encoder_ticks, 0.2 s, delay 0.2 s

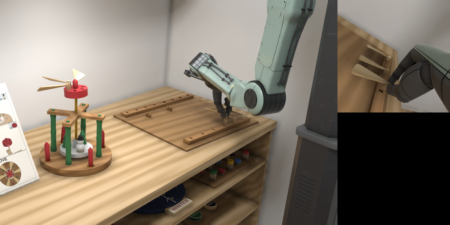R joints 16 2 95 -46 -91 78, 447 -262 78, -7 -15 -99, -13 -98 15, 0, tips 19 45 148, 22 64 149, 8 53 81, -13 49 72. Torso joints 818. Base. Camera -594 1101 726, 66 -66 -36, -69 -72 7
2226,2068,3124,1529,1016,2938,0,19,45,148,22,64,149,8,53,81,-13,49,72,818,0,0,2048

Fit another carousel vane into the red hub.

2216,2037,3200,1554,1046,2831,0,21,58,142,24,50,144,8,53,77,-13,50,69,818,0,0,2048
